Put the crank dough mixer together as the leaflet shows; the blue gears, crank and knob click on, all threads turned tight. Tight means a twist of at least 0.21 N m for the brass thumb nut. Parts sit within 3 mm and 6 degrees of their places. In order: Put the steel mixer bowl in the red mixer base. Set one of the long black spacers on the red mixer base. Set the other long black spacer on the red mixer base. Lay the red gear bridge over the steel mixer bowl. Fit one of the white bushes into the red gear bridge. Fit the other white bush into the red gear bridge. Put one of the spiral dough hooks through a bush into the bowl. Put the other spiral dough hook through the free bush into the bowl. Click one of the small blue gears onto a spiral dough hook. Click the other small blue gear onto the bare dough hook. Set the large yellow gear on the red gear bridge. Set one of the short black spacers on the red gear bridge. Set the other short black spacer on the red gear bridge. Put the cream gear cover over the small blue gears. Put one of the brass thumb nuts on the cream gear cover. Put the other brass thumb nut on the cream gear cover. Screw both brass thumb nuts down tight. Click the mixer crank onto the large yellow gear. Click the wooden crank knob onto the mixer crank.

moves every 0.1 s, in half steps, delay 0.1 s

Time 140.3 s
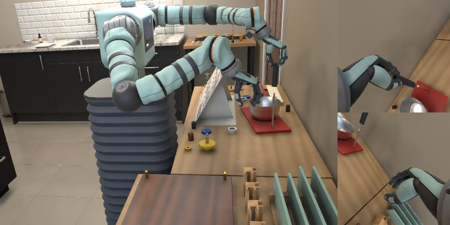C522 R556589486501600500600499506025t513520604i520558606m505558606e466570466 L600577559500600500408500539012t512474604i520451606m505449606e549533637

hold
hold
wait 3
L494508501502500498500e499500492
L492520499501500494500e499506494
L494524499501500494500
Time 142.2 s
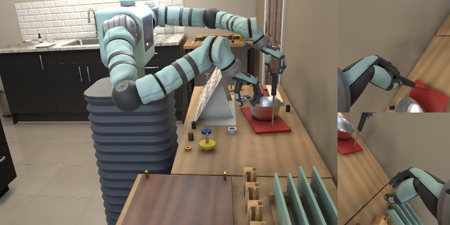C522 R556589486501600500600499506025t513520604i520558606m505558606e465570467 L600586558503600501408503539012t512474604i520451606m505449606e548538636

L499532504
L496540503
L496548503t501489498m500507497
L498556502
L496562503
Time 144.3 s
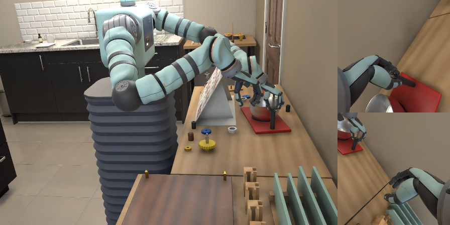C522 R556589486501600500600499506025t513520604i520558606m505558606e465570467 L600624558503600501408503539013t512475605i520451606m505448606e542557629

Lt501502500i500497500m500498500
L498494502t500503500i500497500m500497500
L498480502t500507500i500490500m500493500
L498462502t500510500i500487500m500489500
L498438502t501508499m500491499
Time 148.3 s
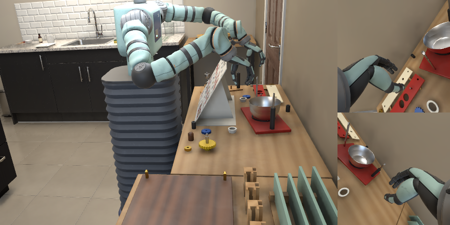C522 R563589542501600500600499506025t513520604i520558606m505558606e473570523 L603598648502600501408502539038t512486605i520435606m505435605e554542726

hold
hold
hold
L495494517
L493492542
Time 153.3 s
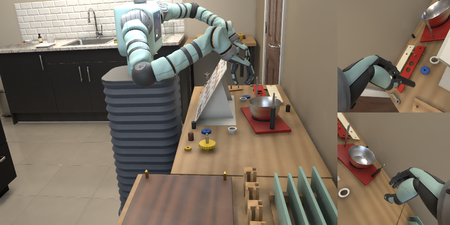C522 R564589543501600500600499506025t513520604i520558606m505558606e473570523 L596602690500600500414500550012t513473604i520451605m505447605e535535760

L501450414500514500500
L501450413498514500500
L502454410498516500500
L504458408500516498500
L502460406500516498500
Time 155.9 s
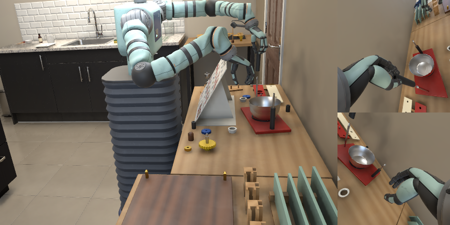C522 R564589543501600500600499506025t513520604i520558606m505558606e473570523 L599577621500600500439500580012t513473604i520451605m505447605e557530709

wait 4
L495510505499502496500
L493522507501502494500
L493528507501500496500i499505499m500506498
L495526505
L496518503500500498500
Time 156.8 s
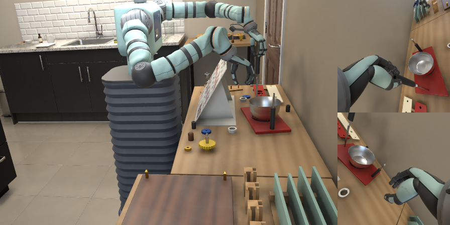C522 R564589543501600500600499506025t513520604i520558606m505558606e473570523 L599582622503600500440501580012t513473604i520451605m505447605e557533710

L496514503
L496510503e501502496
L497510505
L499510504
hold
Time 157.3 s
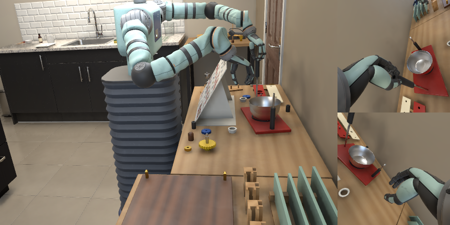C522 R563589543501600500600499506025t513520604i520558606m505558606e473570523 L598585622504600500440502580011t513473604i520451605m506448605e557534710

hold
hold
L498494502
L498482502
L498472502
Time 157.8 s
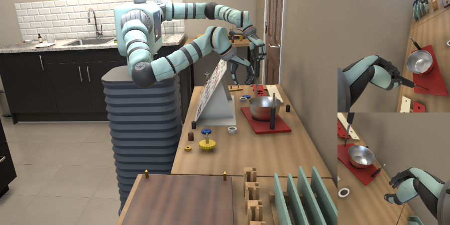C522 R564589543501600500600499506025t513520604i520558606m505558606e473570523 L599585622503600500440502580011t513473604i520452605m506448605e557534710

L496466503
L496466503
L497470505
hold
L498492502
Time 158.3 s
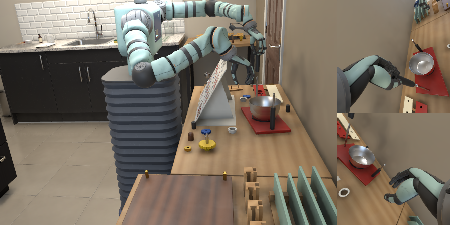C522 R564589543501600500600499506025t513520604i520558606m505558606e473570523 L599579622503600500440502580011t513473604i520452605m506448605e557530710

hold
hold
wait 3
Lt500491498i500503499m499506497
hold
L498498502
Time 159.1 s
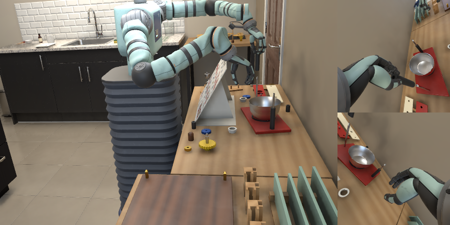C522 R564589543501600500600499506025t513520604i520558606m505558606e473570523 L598577622503600500440502580011t513473604i520452605m506448605e557530710

L498510502
L498522500498500498500
L498528500
L498528502
L496520503
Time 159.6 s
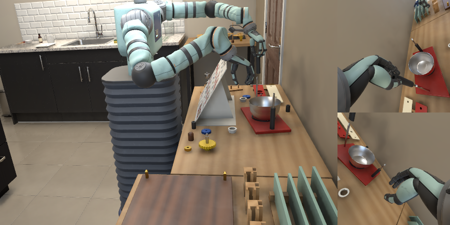C522 R564589543501600500600499506025t513520604i520558606m505558606e473570523 L599582622504600499440503580011t513473604i521452605m505448605e557533710

L496514503
L498512502
L498510502
L499508504
L499506504
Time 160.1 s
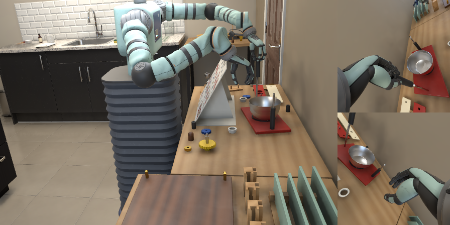C522 R563589543501600500600499506025t513520604i520558606m505558606e473570523 L599586622504600499440503580010t513473604i520453605m505448604e557535710

hold
hold
L498492502
L496480503
L498470502
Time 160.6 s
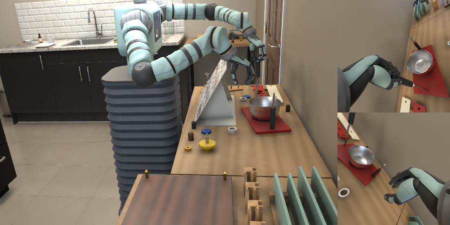C522 R564589543501600500600499506025t513520604i520558606m505558606e473570523 L599586622504600499440503580010t513473604i520453604m505448604e557536710

L498464502
L496466503
L496472503t499491497i499500500m500506498
L496482503
hold
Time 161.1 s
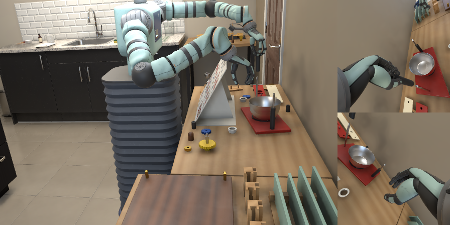C522 R564589543501600500600499506025t513520604i520558606m505558606e473570523 L599580622504600499440503580010t513473604i520453605m505447604e557531710

hold
hold
hold
hold
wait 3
L496512503502500498500
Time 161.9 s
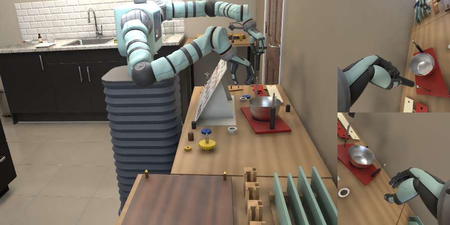C522 R564589543501600500600499506025t513520604i520558606m505558606e473570523 L598578622504600499440503580010t513472604i520452605m505447605e557531710

L496526503501500496500t498492497
L494530503
L494528503500500498500
L496522503
L498514502
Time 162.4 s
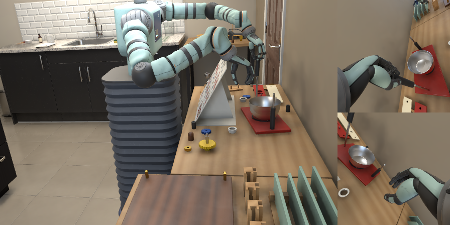C522 R564589543501600500600499506025t513520604i520558606m505558606e473570523 L598586622506600500440504580010t512472604i520452605m505447605e557535710

L498510502
L496510503
L498510502
hold
L501504504
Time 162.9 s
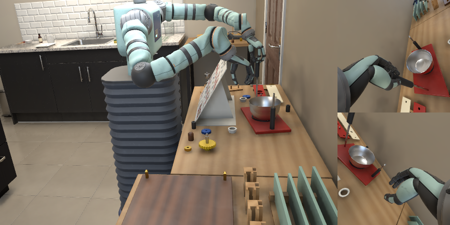C522 R563589543501600500600499506025t513520604i520558606m505558606e473570523 L598588622507600500440504580010t512472603i519453605m505447605e557537710

hold
L499500504
L498492502
L498482502
L498470502t500495499
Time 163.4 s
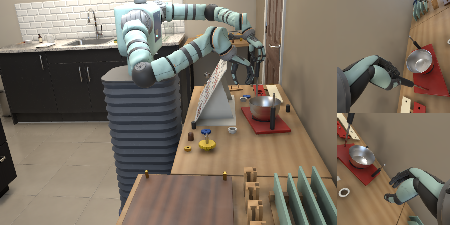C522 R564589543501600500600499506025t513520604i520558606m505558606e473570523 L598588622506600500440504580010t512472603i519453605m505446605e557536710

L498464502t500496499i501500500
L496466503
L496472503m500506498
L499482504t500498500m500503499
Li499500500
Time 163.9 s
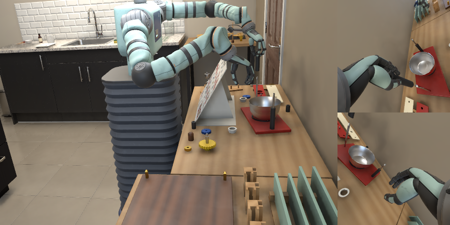C522 R563589543501600500600499506025t513520604i520558606m505558606e473570523 L598580622506600500440504580011t512473604i520453605m505447605e557532710

hold
Lt500496499i499501500m500504499
Le500488498
L496496501e501458492
Le498434488
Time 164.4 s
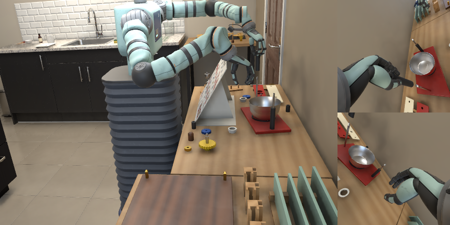C522 R564589543501600500600499506025t513520604i520558606m505558606e473570523 L598580622506600500440504580011t512474604i519453605m505447605e557531711

Le497428480
L498496502t500494499e491426473
Lt500493498i500501499m500505498e488432468
Lt500492498i500502499e484432464
L497498505502500500500m500506498e480438457
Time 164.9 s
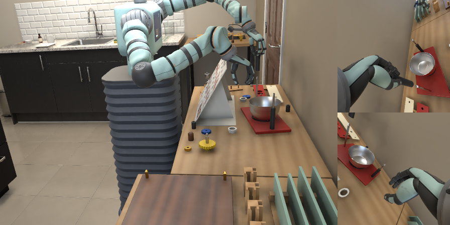C522 R564589542501600500600499506025t513520604i520558606m505558606e473570523 L598580622506600500440504580011t512473604i519453605m505447605e556511705

Le481450461
L499496504t500494498i500501500
hold
hold
hold
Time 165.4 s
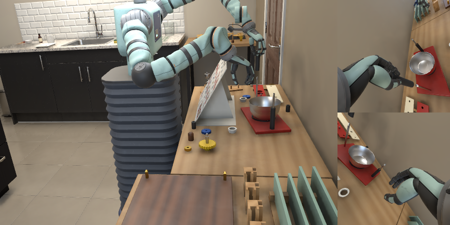C522 R564589542501600500600499506025t513520604i520558606m505558606e473570523 L598580622507600501440503580010t512473604i520454604m505447605e552501698

hold
hold
hold
hold
L498498502
L498510500498500498500
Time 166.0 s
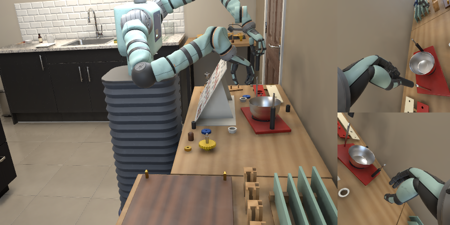C522 R564589542501600500600499506025t513520604i520558606m505558606e473570523 L598580622506600501440503580010t512473604i520454604m505447605e552501698

L498524500
L496528501
L496528501
L498520500498500498500
L498514502
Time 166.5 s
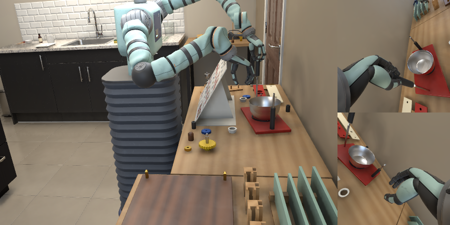C522 R564589542501600500600499506025t513520604i520558606m505558606e473570523 L598587621507600500440504580010t512473604i520454604m505447605e553504696

L496510503e500504488
L496510503e498502490
L496510503t501493498m500507497e501508496
Lt501492498i499502499
L499502504t501491498m500508497
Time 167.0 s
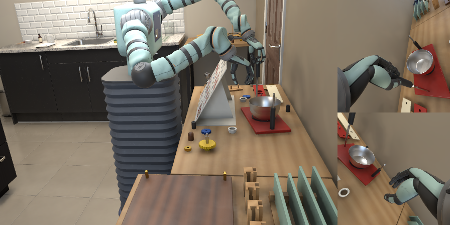C522 R563589542501600500600499506025t513520604i520558606m505558606e473570523 L598589621508600499440506580009t513473604i520455604m505448605e553505695

Lt500491498
L499500504
L499492504i500501500
L498480502
L498470502
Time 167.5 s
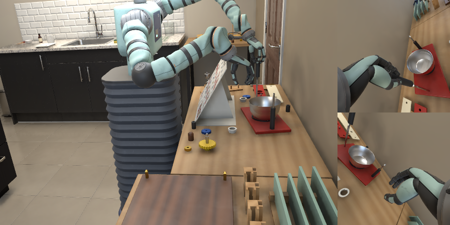C522 R564589543501600500600499506025t513520604i520558606m505558606e473570523 L598588621508600499440505580009t513473604i519455604m505447605e553505695

L496466503
L494466503
L496472503t500494498i500499500m500506497
L496484503
L498492502
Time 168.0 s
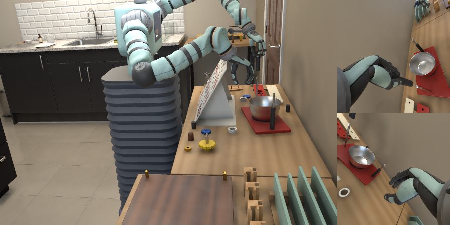C522 R563589543501600500600499506025t513520604i520558606m505558606e473570523 L598581621508600499440505580010t513473604i519455604m505447605e552501697

L498496502
hold
L496498503
L496506503502500500500
L497516505504500499500
L497520505
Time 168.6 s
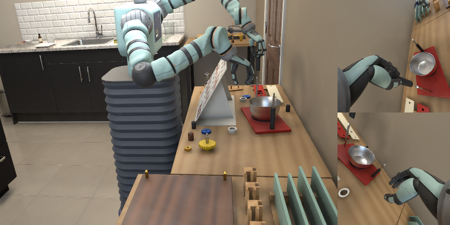C522 R564589543501600500600499506025t513520604i520558606m505558606e473570523 L598581621508600500440505580010t513473604i519454604m505447605e552501697

L496522503502500500500
L498518502
L498512502
L496504503t499494499
L496500503
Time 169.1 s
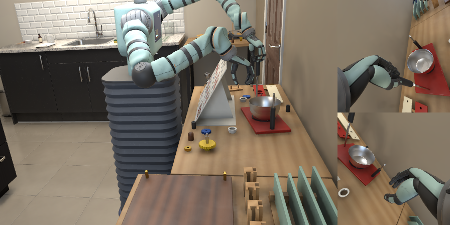C522 R564589542501600500600499506025t513520604i520558606m505558606e473570523 L598587621508600502440503580010t513473604i519454604m505447605e553504695

hold
hold
hold
L496498503
L494500503
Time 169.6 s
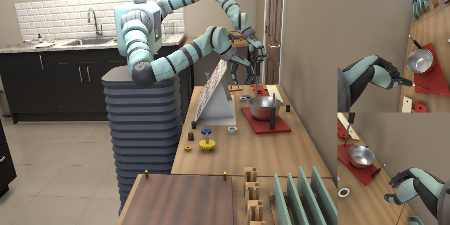C522 R564589542501600500600499506025t513520604i520558606m505558606e473570523 L598587621508600502440503580010t513473605i519454604m505448605e553505695

hold
L494498503
hold
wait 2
L497498505
Le499498494
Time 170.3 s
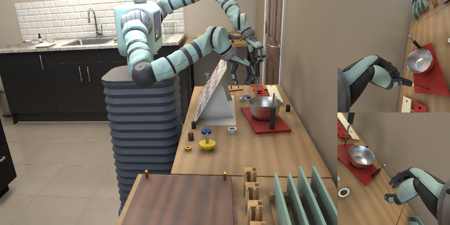C522 R564589543501600500600499506025t513520604i520558606m505558606e473570523 L598588621508600502440503580010t513473605i519454604m505448605e553504695

L495496505
hold
hold
Lt498494498
hold
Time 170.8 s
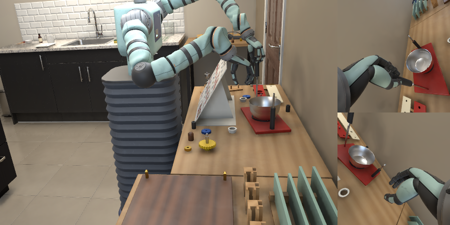C522 R564589543501600500600499506025t513520604i520558606m505558606e473570523 L597588622508600502440503580010t513473605i519454604m505448605e552503694

hold
L498500502
L498502502
L496502503
L497504505t499495499i500499501m500504499
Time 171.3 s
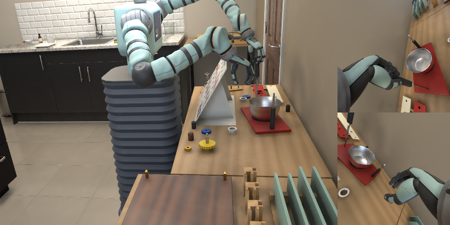C522 R564589543501600500600499506025t513520604i520558606m505558606e473570523 L597589622508600502440503580010t512474604i519454604m505448605e553504694

L499504504t499496499
L498504502
L496502503t501496499i500501500m500504499
Li500501499
hold
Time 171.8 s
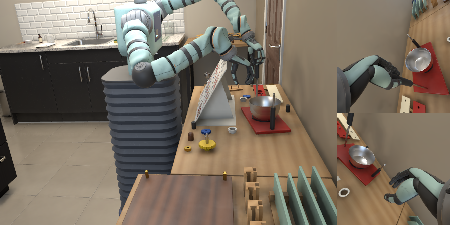C522 R564589543501600500600499506025t513520604i520558606m505558606e473570523 L597590622508600502440503580011t512474605i519453605m505447605e553505694

hold
L498506502500500502500
L498518502
L498528502
L496536501
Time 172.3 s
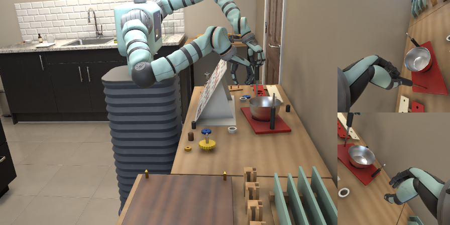C522 R564589543501600500600499506025t513520604i520558606m505558606e473570523 L598593622507600502440502580011t513474605i519454605m505447605e553507694

L496546501
L496552503
L496556503t499495498m500504498
L496560503t500494498i500501500
L496558503t500493498m500506498
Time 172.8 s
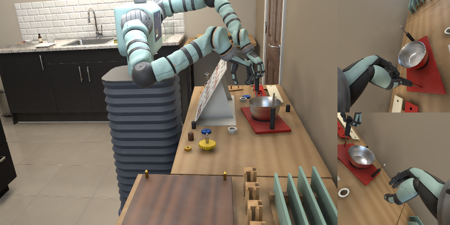C522 R564589543501600500600499506025t513520604i520558606m505558606e473570523 L598608622507600502440502580011t512473604i519454604m505447605e556517692

L496554503t500493498i500502499m499506497e500546488
L496546503t500492498m499507497e500542486
L496538503t500491498i499502499m499508497e499538492
L496526503e499530494
L496516503e499522496
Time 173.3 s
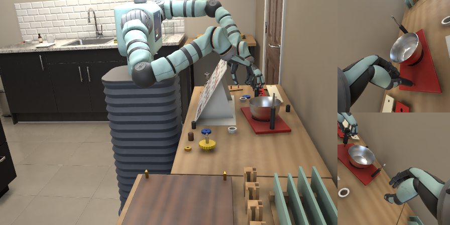C522 R564589542501600500600499506025t513520604i520558606m505558606e473570523 L598622622507600502440502580009t512472604i519455604m505447605e556530690

L496510503t500495498i500499500m500506497
L496504503
L496500503
hold
hold
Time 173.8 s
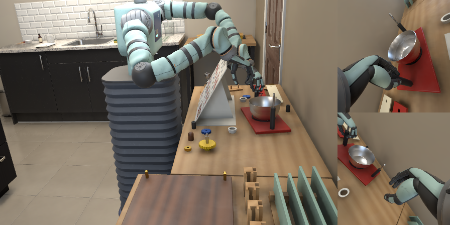C522 R564589542501600500600499506025t513520604i520558606m505558606e473570523 L597624622507600502440502580010t512473604i519454604m504447605e556533690

Lt500496499m500505498
Lt500499500m500502500
Lt500501500m500499500
Lt500501500i500498500m500499500
Lt500502500i500497500m500498500
Lt500502500i500497500m500497500
L498496502t500506500i500492501m500494500
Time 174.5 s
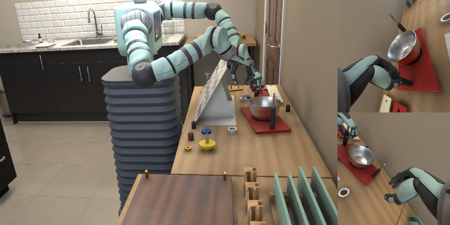C522 R564589543501600500600499506025t513520604i520558606m505558606e473570523 L597624622507600502440502580013t512474604i519454604m504445605e556533690

Lt500506500i501490501
Li501490501m501497500
L496496503t500503500m501499500
Li500496500
Li500498500
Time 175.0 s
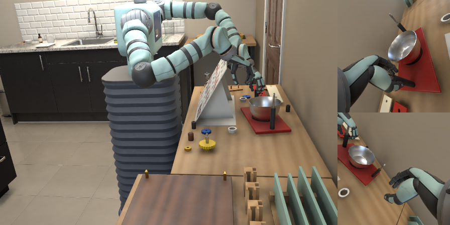C522 R564589543501600500600499506025t513520604i520558606m505558606e473570523 L598624622507600502440502580028t512481604i520441605m505440605e556533690

R501496504t500497501i500503500m500503500 L497496505502500502500t500503500i500497500m500498500
R513498514504504499500 L497490505503500506500t500505500i500495500m500496500e497484482
R527502524508508499500t500497500 L500480502502498510500m500496500e494472479
R541506535514510498500 L504468501503498516500e496474487
R552508544518512497500 L506460501503500520500e502498514
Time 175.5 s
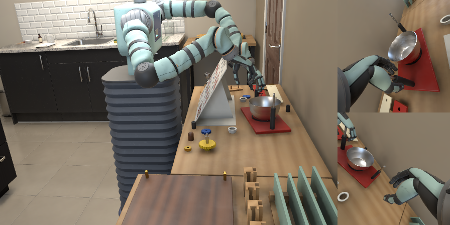C522 R567589545501600503600499503031t512518605i520561606m505561606e477571525 L598622622502600503440499580036t512485604i520436605m505437605e555530687

R562512552518516497500 L504446501502502520500e506504533
R570520561522518496500 L507426503500502514500
R572530562523520494500 L509422503
R571540558523520494500 L503438504
R567550555523520494500 L505444517500498500500
